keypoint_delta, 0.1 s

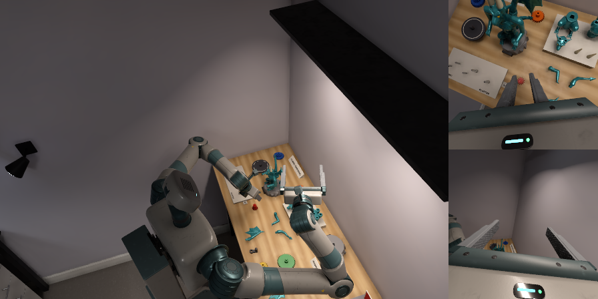R 189 1018 903, 16 10 98, 99 -6 -15, 128. L 2 1487 1146, 29 91 29, 71 0 -71, 33. Base. Camera 1611, -8 69 72, 99 12 0

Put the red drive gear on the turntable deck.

R499500501500499499500499499 L478545500496500503504500496 B500500500
